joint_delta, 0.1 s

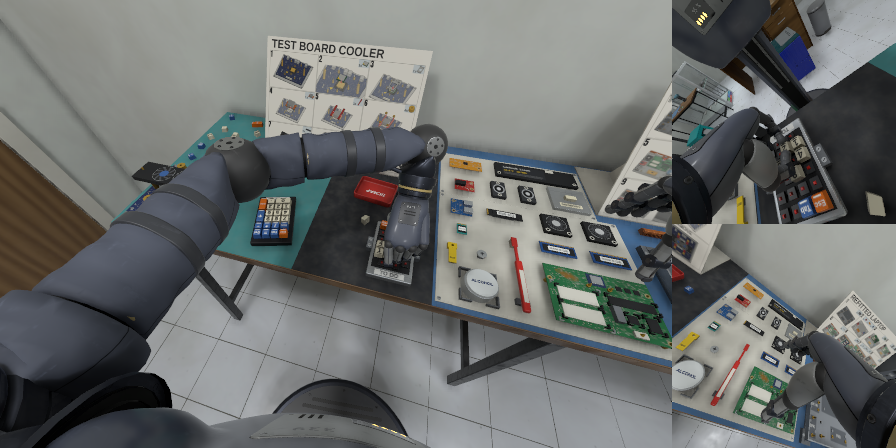R joints 83 94 -60 135 -102 82 -129, 400 -370 1038, 1 0 -100, 98 -17 1, 96, tips 15 -12 123, 21 106 124, 4 106 125, -13 107 122, -28 104 102. L joints 82 0 -89 69 116 -104 -113, 421 -55 877, 0 0 -100, 99 -10 0, 4, tips 18 -33 107, 18 -59 109, 7 -44 65, -10 -42 58, -22 -41 52. Torso joints 631. Base. Camera 125 12 1336, 61 10 -78, 16 -99 0

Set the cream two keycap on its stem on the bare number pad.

L500500500500500500500504t500503500i500499500m500500500r500501500l501501500
